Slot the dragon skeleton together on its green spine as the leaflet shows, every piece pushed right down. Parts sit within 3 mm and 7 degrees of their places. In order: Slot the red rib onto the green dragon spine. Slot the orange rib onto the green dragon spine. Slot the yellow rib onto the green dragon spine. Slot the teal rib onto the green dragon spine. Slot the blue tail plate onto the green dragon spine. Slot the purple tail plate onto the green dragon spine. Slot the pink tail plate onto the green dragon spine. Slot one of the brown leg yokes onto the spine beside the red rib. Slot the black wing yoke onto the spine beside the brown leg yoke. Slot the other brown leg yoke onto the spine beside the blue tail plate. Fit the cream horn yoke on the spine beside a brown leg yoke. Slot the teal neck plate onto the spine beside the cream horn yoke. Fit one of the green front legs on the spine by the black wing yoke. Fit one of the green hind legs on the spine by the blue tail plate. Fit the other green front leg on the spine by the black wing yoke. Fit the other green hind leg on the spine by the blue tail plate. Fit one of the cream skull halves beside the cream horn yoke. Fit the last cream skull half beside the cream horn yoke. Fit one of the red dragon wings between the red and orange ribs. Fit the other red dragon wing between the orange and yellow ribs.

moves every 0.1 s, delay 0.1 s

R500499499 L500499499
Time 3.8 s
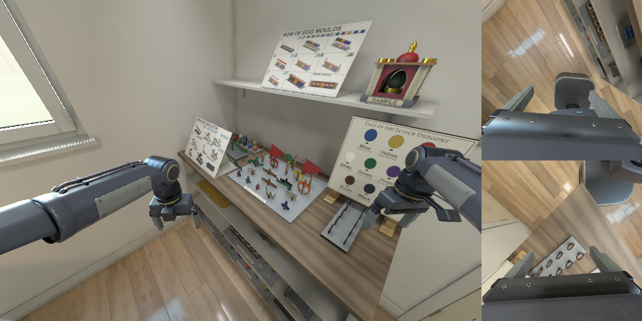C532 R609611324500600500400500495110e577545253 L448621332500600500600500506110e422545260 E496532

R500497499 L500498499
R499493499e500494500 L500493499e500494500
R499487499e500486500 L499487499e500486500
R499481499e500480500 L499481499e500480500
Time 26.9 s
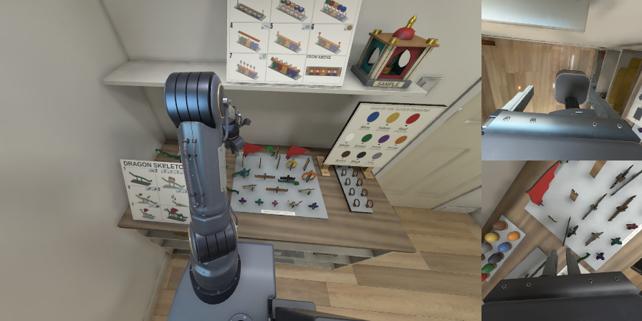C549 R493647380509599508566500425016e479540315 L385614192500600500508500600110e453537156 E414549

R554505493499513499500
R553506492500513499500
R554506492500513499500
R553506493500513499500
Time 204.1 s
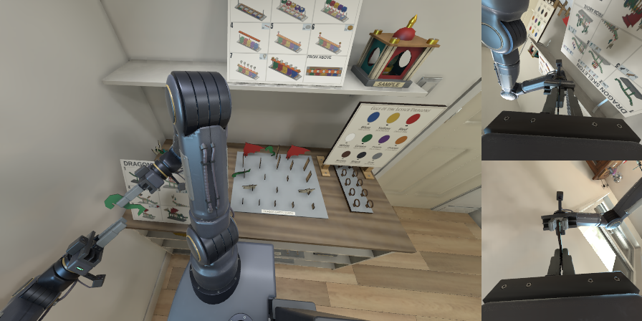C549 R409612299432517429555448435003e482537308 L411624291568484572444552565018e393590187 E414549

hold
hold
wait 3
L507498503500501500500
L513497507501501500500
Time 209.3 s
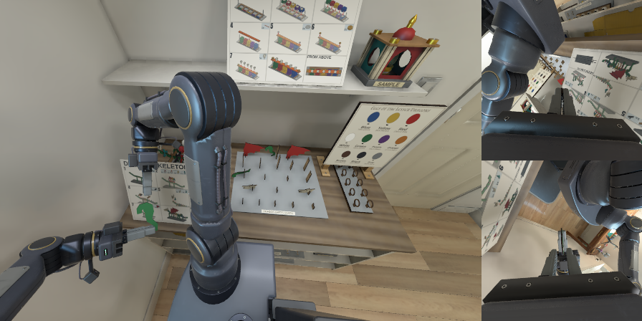C549 R426614308496573432558446439018e485536305 L429637290582541540443554561003e406571205 E414549

R501499499500500500500
R501499499
hold
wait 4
R500506492
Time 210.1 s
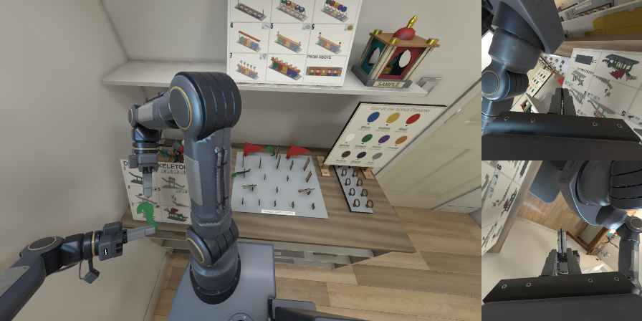C549 R426614308496573432557446439018e485536305 L429637290582541540443554561003e406571205 E414549

R499513485
R500515482
R500514484
R501509489
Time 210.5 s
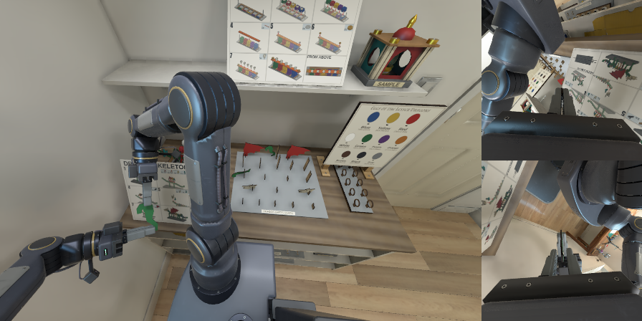C549 R426620302496573432557446439018e485536306 L429637290582541540443554561003e407571205 E414549

R501505494
hold
hold
R501499499501500500482
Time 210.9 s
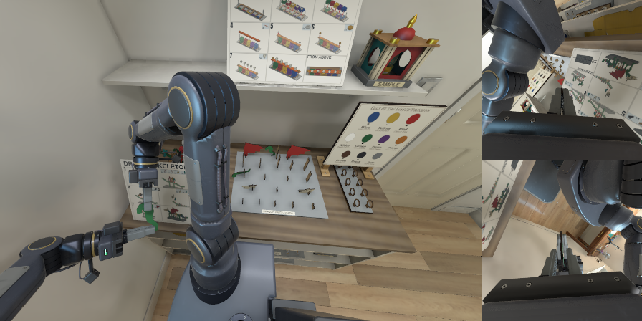C549 R426622300496573432557446439018e485537306 L429637290582541540443554561003e406571205 E414549

hold
hold
hold
hold
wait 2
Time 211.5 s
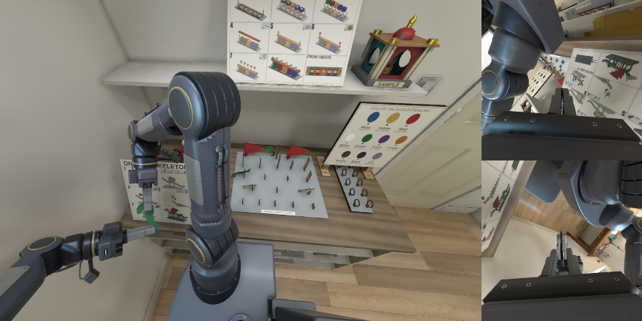C549 R426622300496573432557446438018e485537306 L429637290582541540443554561003e406571205 E414549

hold
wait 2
L502500499500501500515
hold
hold
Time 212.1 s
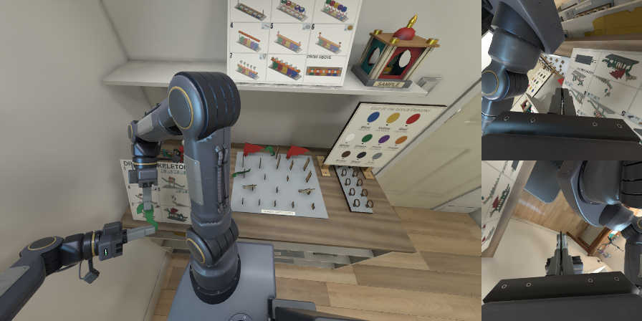C549 R426622300496573432557446438003e485537306 L429637290582541540443554562003e406571205 E414549

hold
L501499499
hold
hold
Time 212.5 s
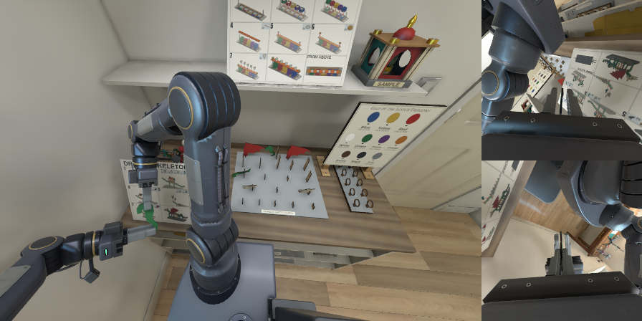C549 R426622300496573432557446438003e485537306 L429637290582541539443554562018e406571205 E414549

hold
L497497497
L490494493499500501500
L483490490
L478487488
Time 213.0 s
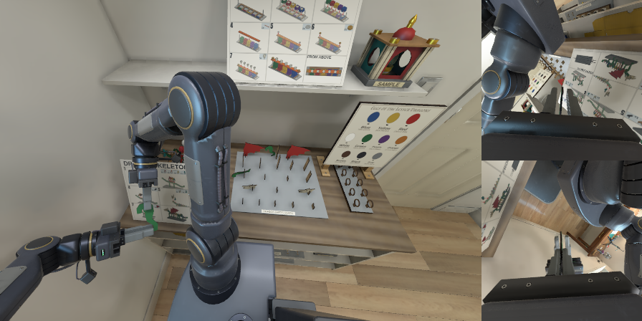C549 R426622300496573432557446438003e485537306 L428637289582542539443554562018e406570205 E414549

R499497505502500500500 L479488488
R496494518506502500500 L482489489
R493490531510504499500 L488492493
R490485543514506499500 L492495495
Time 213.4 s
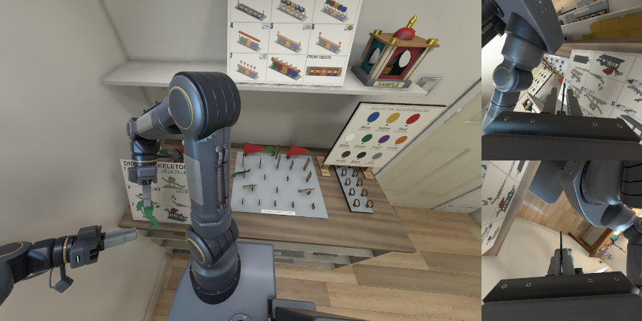C549 R425621302496575434557448437003e485537306 L419632285582543539443554561018e406570202 E414549

R488482548516507499500 L496497497
R488479550517507498500
R488476550517506498500
R489473549517506498500
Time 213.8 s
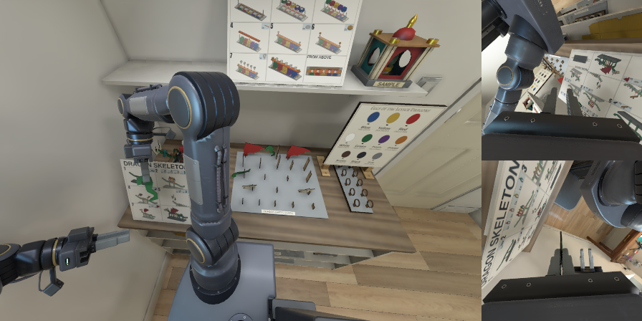C549 R420614324492588454549463421003e484537306 L415630283582542539443554561018e405570201 E414549

R493473547517505498500
R497474548517505497500
R504483547515506495500
R512498546512507494500
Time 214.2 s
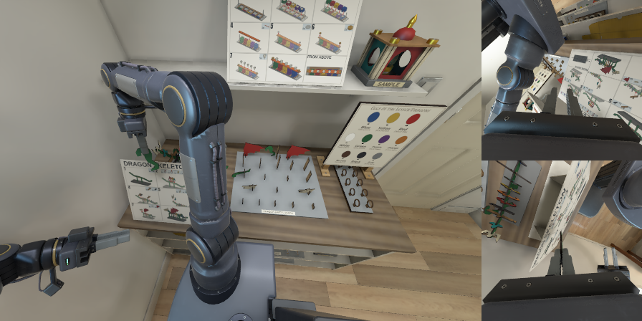C549 R416602346493597478541483410003e481537309 L415630283582542539443554561018e405570201 E414549

R520514541508507494500
R526526536505507494500
R529534530504507494500
R530537526503507494500
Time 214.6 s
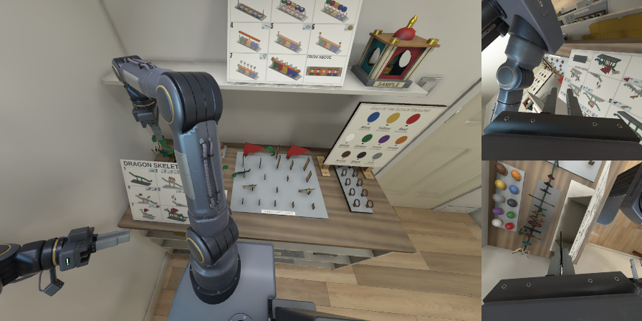C549 R422605363500600491531491405003e477539312 L415630283582542539443554561018e405570201 E414549

R531536525503507494500
R532535524503508495500
R534535524504510495500e496508514
R535534525506511495500
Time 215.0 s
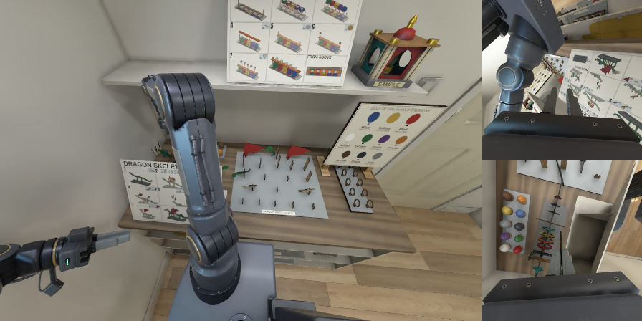C549 R435621375508600494520493402003e473541317 L415630283582542539443554561018e405570201 E414549

R533535525507512496500
R528537526506513498500
R522539524504514502500
R512538521503514506500
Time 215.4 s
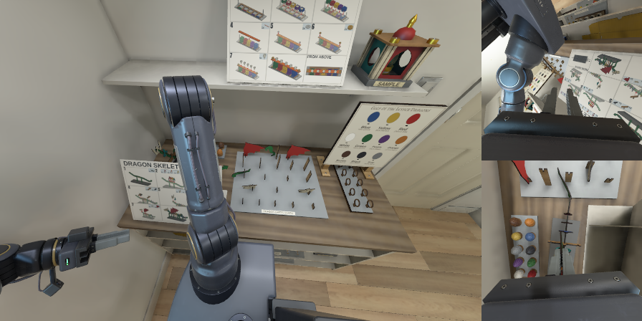C549 R451639388514599500500500400003e471545324 L415630283582542539443554561018e405570201 E414549

R503534514501511509500
R497530507500508510500
R496521502500504507500
R498513499
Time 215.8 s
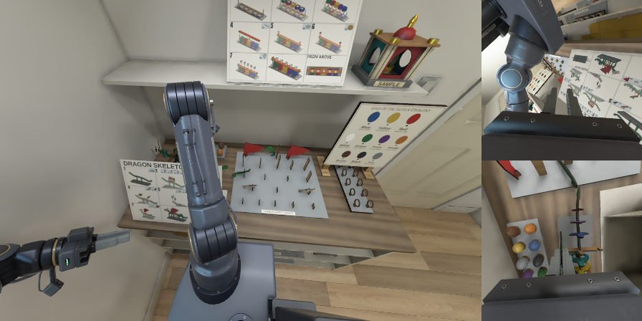C549 R453655394503600500482501402003e469552332 L415630283582542539443554561018e405570201 E414549

R500507499500500501500
R501503499
hold
hold
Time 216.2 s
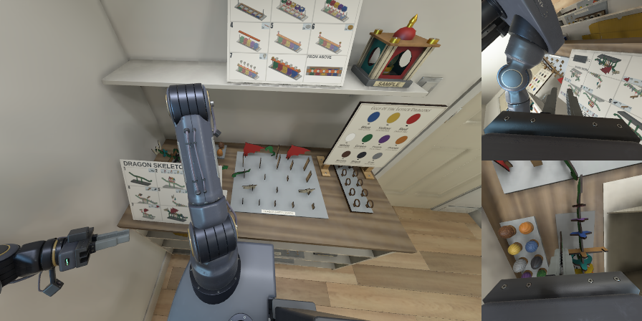C549 R452660395500600500481500402003e469554334 L415630283582542539443554561018e405570201 E414549

hold
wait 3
R501501500498500502500
R501503500496500503500
R502506500
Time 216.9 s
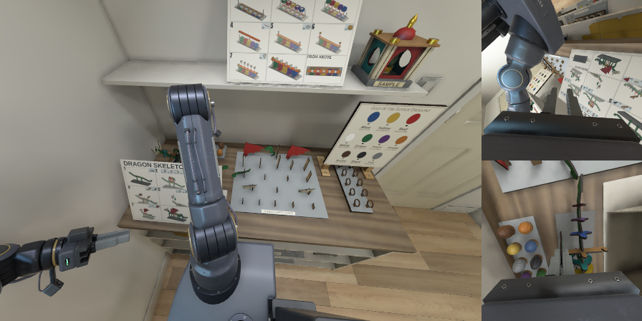C549 R452660395498600498481498402003e469554335 L415630283582542539443554561018e405570201 E414549

R501507499
R501507498
R501506498
R501505499498500500500
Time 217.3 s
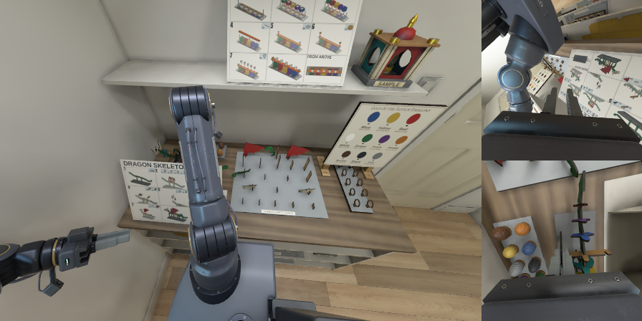C549 R453663395497600497482496402003e469556337 L415630283582542539443554561018e405570201 E414549

R500504499496500501500
R500504499
R501504498499500500500
R501504498
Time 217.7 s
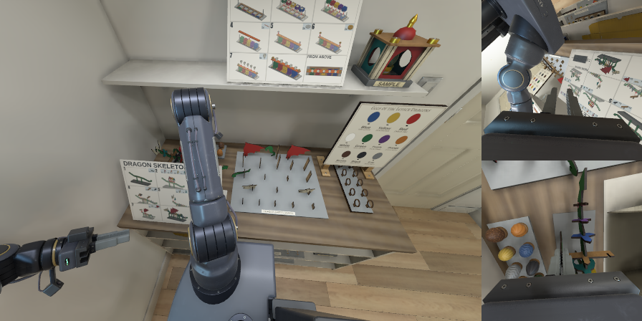C549 R452666395496600493482492402003e469558339 L415630283582542539443554561018e405570201 E414549

R501503499502501500500
R501501499503500500500
R501500499503500499500
R501500499503500499500
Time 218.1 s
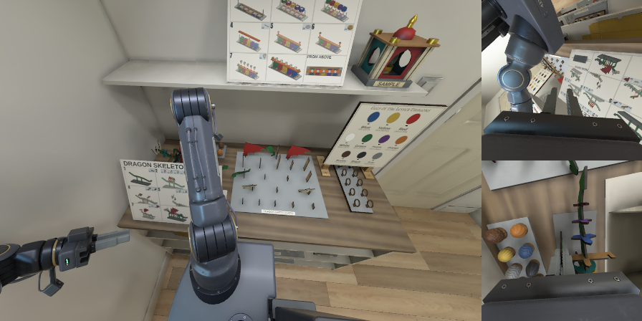C549 R452667395497600495481495402003e469558339 L415630283582542539443554561018e405570201 E414549

hold
R501500499502500500500
hold
hold
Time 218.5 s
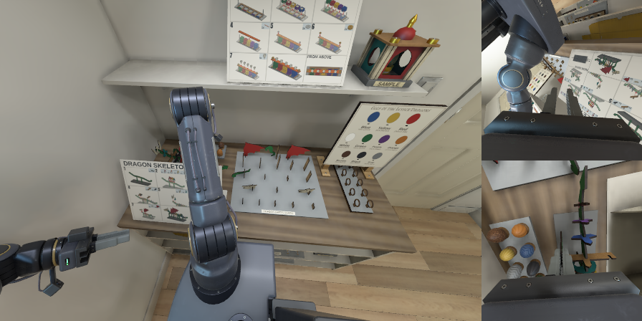C549 R452667395497600497481497402003e468557338 L415630283582542539443554561018e405570201 E414549

R501499499500500500510
hold
hold
hold
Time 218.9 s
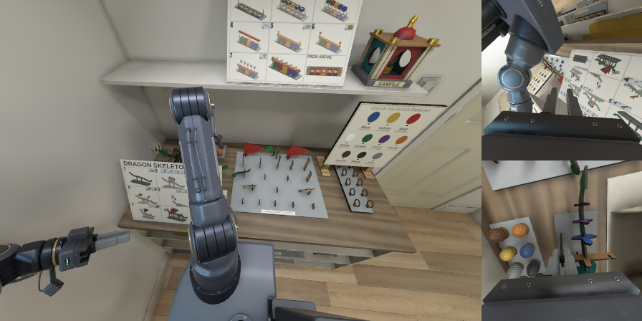C549 R453667395497600497481497402013e469557338 L415630283582542539443554561018e405570201 E414549

hold
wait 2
R501488499
R501477499
R504472498500497500500
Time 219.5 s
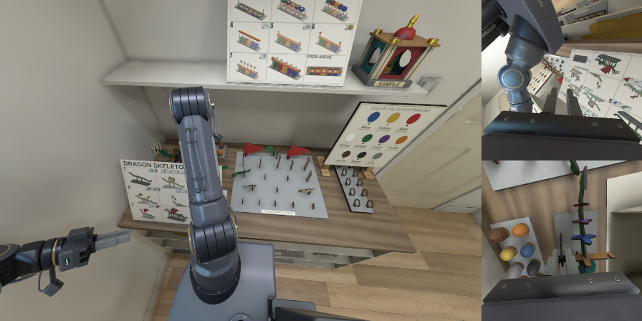C549 R453667394497600497481497402013e469556337 L415630283582542539443554561018e405570201 E414549

R510473496499494501500
R522479491498490502500
R535486486497487502505
R543492483498485501500
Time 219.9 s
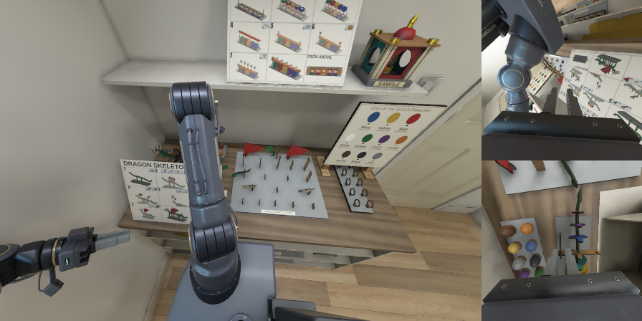C549 R457654393496600496490496401013e473551332 L415630283582542539443554561018e405570201 E414549

R544497482499485501500
R544505481499486501500
R542513481500486501500
R538523482501486501500
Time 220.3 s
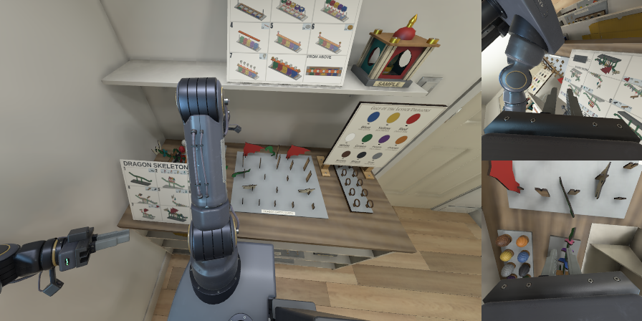C549 R475654385496600493512493401018e479547327 L415630283582542539443554561018e405570201 E414549

R532531484502486501500
R523534487503488500500
R516533490504491500500
R510529493503493500500
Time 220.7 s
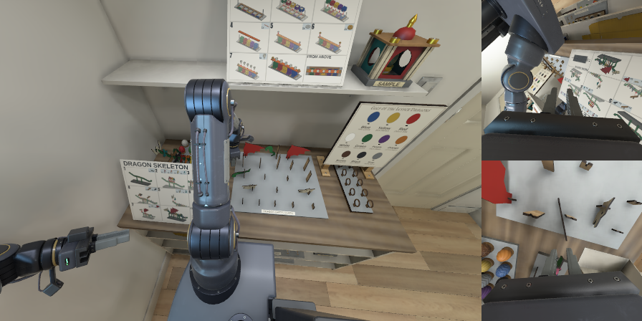C549 R489666379496600495531496405018e482549330 L415630283582542539443554561018e405570201 E414549

R507523495502495500500
R504515497
R501509498
hold
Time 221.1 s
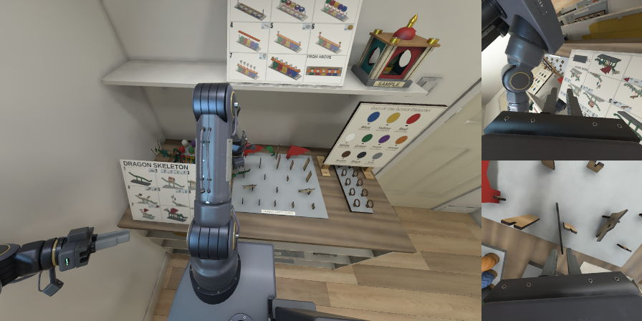C549 R492677377496600497538499408018e484554335 L415630283582542539443554561018e405570201 E414549

hold
R501499499
hold
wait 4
R501511499501499501500
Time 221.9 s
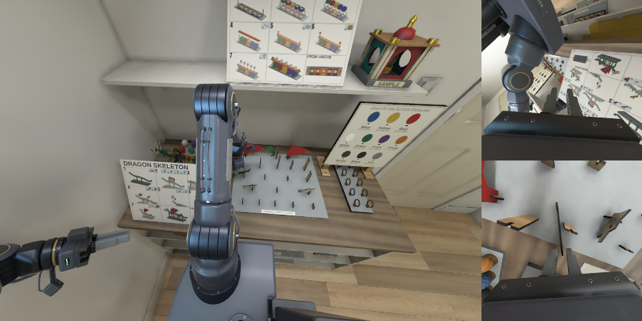C549 R492678377496600497538499408018e484554336 L415630283582542539443554561018e405570201 E414549

R501522499501498501500
R501518500500499501500
R501508500
hold
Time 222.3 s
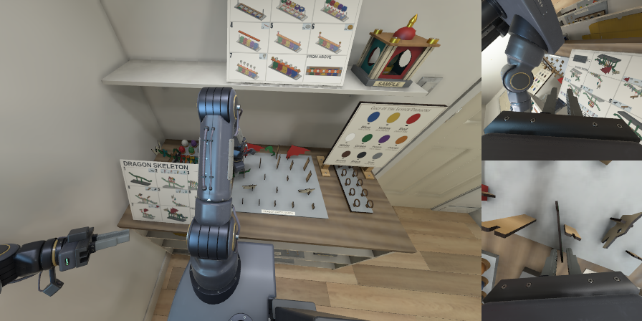C549 R492685377495600498540500408018e485558339 L415630283582542539443554561018e405570201 E414549

hold
R500499499500500500482
hold
hold
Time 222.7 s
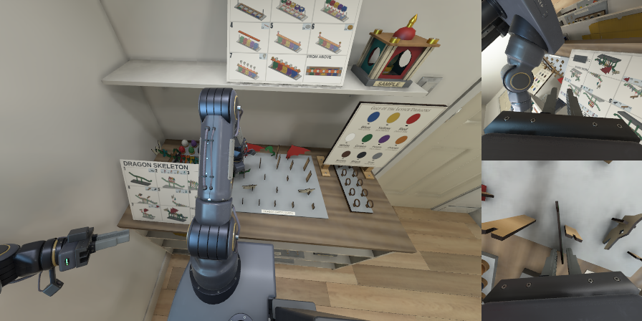C549 R492685377495600498540500408018e485559340 L415630283582542539443554561018e405570201 E414549

hold
hold
hold
hold
hold
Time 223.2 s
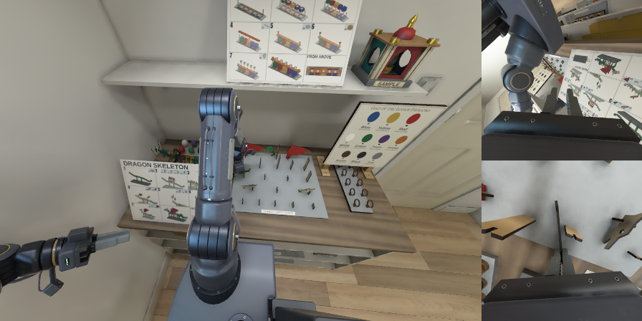C549 R492685377495600498540500408004e485559340 L415630283582542539443554561018e405570201 E414549

R501487501501502499500 L498494501501498503500
R501474503501505499500 L494489503502496506500
R499465508500510499500 L489485505504494510500
R496463512500515498500 L486485507505492512500
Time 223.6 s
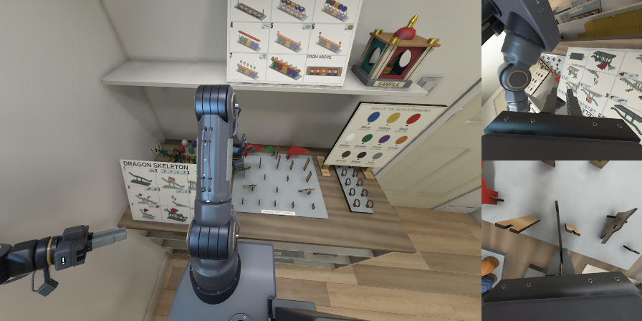C549 R492678378496600499534500406004e484555337 L413627284577547543437549560018e406568200 E414549

R488462511500518498500 L485485509505491513500
R482462508499519499500 L484485509505490513500
R476463504498518500500 L484485509506490513500
R471464501498518500500 L485486509506491513500
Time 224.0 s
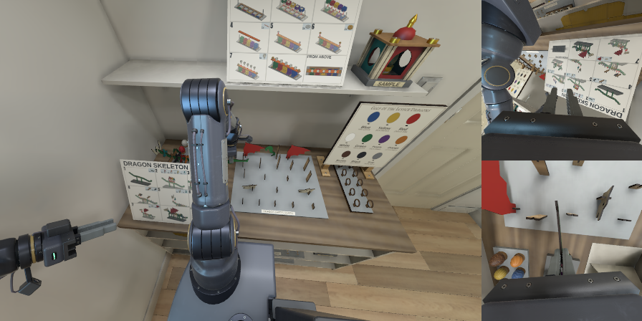C549 R486661383498600499508499400004e480548329 L406620289560556557421531553018e412560196 E414549

R468465497497518499500 L484485511507491514500
R467467494496518499500 L485485512507492513500
R465466491495518499500 L486485512507492512500
R466466487495518500500 L488487512506493511500
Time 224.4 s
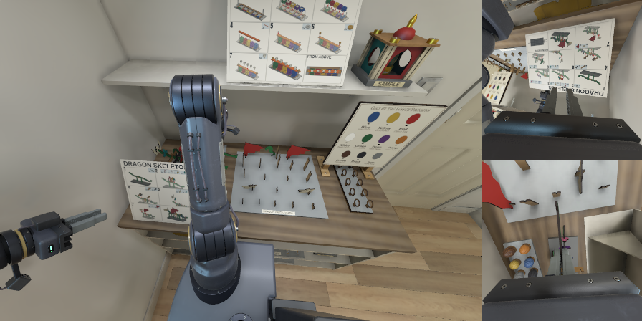C549 R471646382498600494481494402004e478543321 L398614294541560569411509545018e416554192 E414549

R467467483495518500500 L490489510505494509500
R469468481495518499500 L493492507504495507500
R469468479494518499500 L497496506503497504500
R469469476494518499500 L501500505
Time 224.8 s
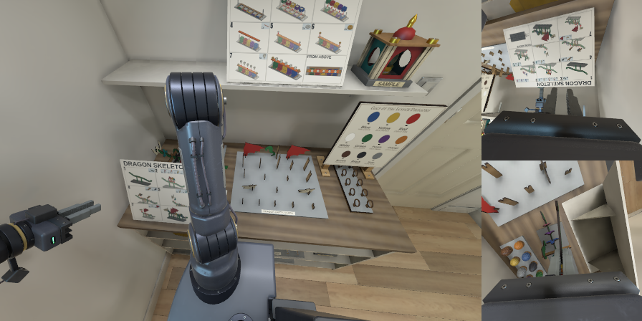C549 R457632375497599488456488411004e479540315 L394610299527559576407495537018e419552191 E414549

R469472475494518499500
R471475475494518498500 L501500500
R472478475494518498500
R472482474495518497500
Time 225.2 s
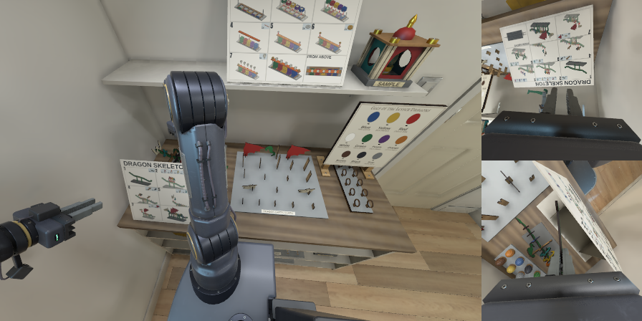C549 R443621365495598480433482428004e480538311 L394611300527558577407495537018e419552192 E414549

R474487473495518497500
R476492473496518497500
R478496475497518498500
R478499476497518498500
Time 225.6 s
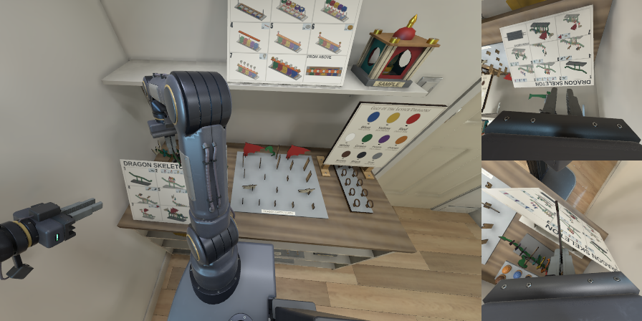C549 R433616355494597476418482446004e481537309 L394611300527558577407495537018e419552192 E414549

R480501477496518497500
R481503478497518497500
R482504478497519498500
R482503478497519498500
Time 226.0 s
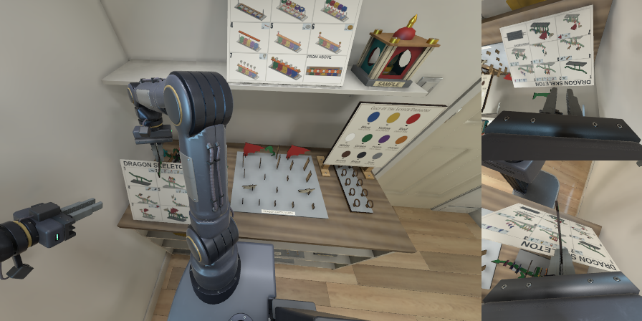C549 R422617344491596473405484475004e482537308 L395611300527558577407495537018e419552192 E414549

R482504478497519498500
R482505479497518497500
R483505479496517497500
R483505479496518498500
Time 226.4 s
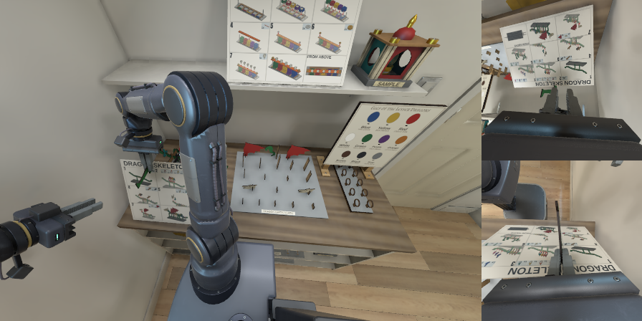C549 R414620336487595472401488503004e482537308 L395611300527558577407495537018e419552192 E414549

R484505480496517498500
R486504482497515498500
R488504484497513498500
R491503488498510498500
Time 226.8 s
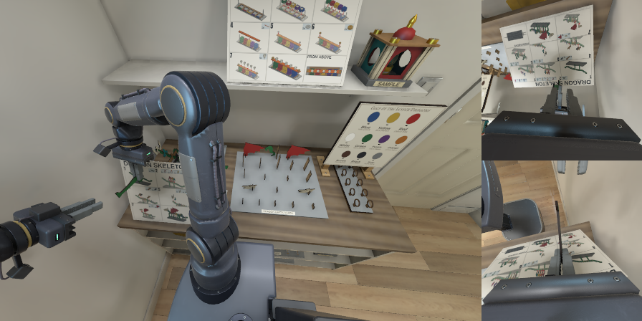C549 R408622328484594470404491525004e480538309 L395611300527558577407495537018e419552192 E414549

R494501492498507499500
R497500494499504500500
hold
R501499499500501500500
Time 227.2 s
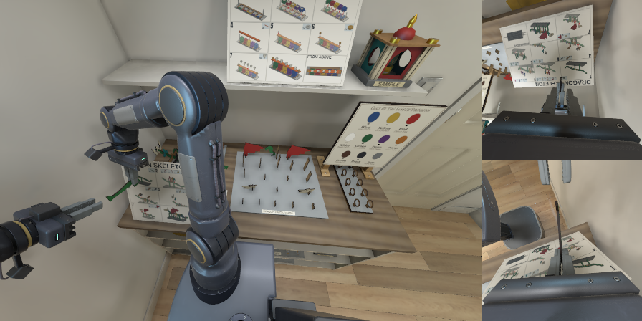C549 R404623324482593469407494536004e480538310 L395611300527558577407495537018e419552192 E414549

hold
R501500499500500500500
hold
R501499499
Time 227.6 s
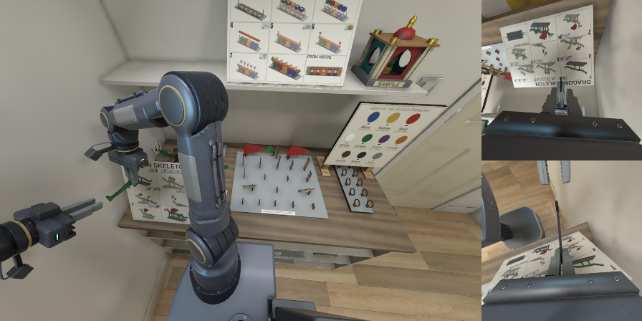C549 R404623325482593469407494537004e480538310 L395611300527558577407495537018e419552192 E414549

hold
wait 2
L504504504
L506508509500500501500
L507510512
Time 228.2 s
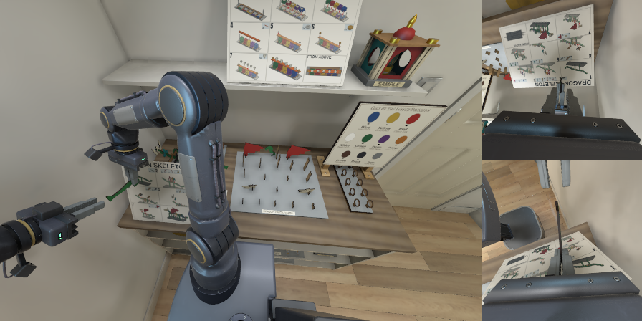C549 R404623325482593469407494537004e479538310 L395612302527558577407495537018e419552193 E414549

L506509512
L506509511
L505508511
L504506508
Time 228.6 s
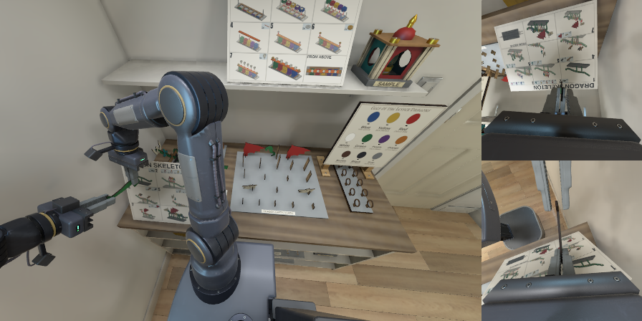C549 R404623325482593469407494537004e479538310 L398617307527559576407494537018e418554197 E414549

L503503504
hold
L501499499
L501500499500500500482
hold
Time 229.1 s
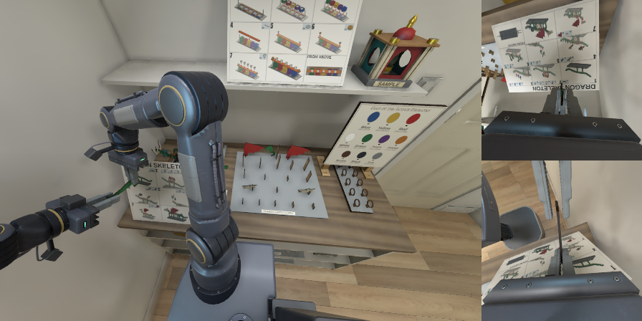C549 R404623325482593469407494537004e479538310 L398618309527559577407494537018e418556199 E414549

hold
hold
hold
hold
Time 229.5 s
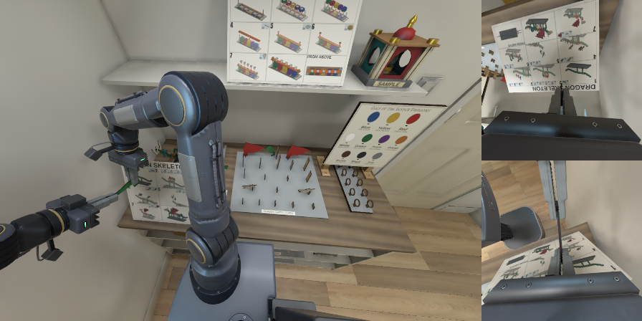C549 R404623325482593469407494537004e479538310 L398618309527559576407494537003e417556200 E414549

hold
hold
R501499499500500500515
hold
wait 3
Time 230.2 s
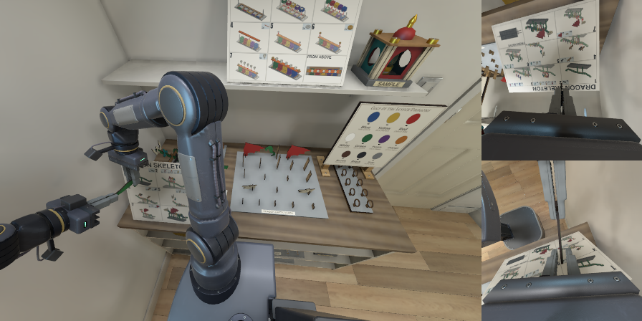C549 R404623325482593469407494537019e479538310 L398618309527559576407494537003e418556200 E414549

hold
R502493501
R503483505
R506474508497502501500 L501499499502501499500
R511469509493505502500 L503499500505502496500
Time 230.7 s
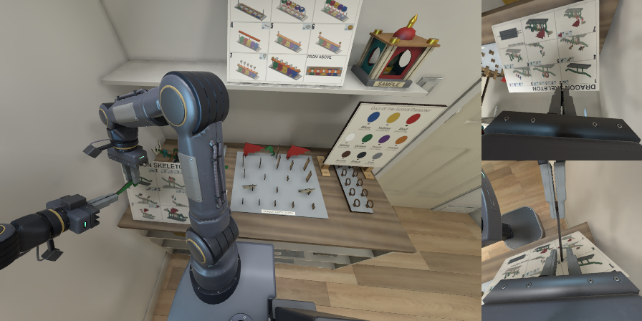C549 R404621325482593469407495537019e480538309 L398618309527559576407494537003e418556200 E414549

R514470509489506503500 L506500500508504492500
R515476506487507504500 L509502500510506490500
R515483503486507505500 L509502500511507489500
R515488501485507506500 L510502499512507489500
